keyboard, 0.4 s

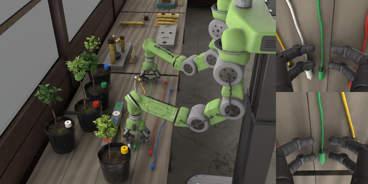R 32 1147 1810, 0 100 0, -99 0 15, 26, tips 18 -21 131, 18 21 130, -18 21 130, -18 -21 130. L -53 1146 1254, 0 100 0, 99 0 -16, 26, tips 18 21 131, 18 -21 130, -18 -21 130, -18 21 130. Base. Camera 1969, -2 56 83, 100 4 0

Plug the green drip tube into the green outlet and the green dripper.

R> f1 L> a4 f2 s24
